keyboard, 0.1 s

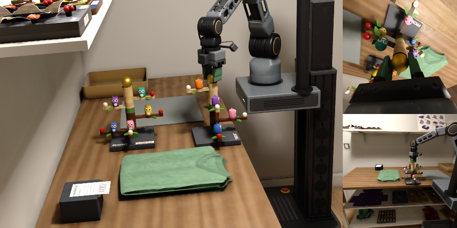R 115 522 1795, 0 100 0, 64 0 -77, 39. Base. Camera 1594, -3 34 94, 100 8 0

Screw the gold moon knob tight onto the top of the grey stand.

> e13 x7
